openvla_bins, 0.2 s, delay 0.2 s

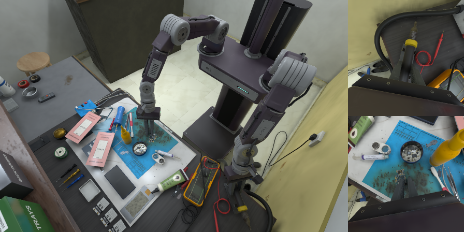R -127 86 914, -3 83 56, -100 -6 2, 13. L 262 319 749, 6 83 56, -98 16 -13, 28. Camera 837, 2 -56 -83

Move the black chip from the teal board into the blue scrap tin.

128 128 129 128 128 128 31 128 130 131 128 128 128 1
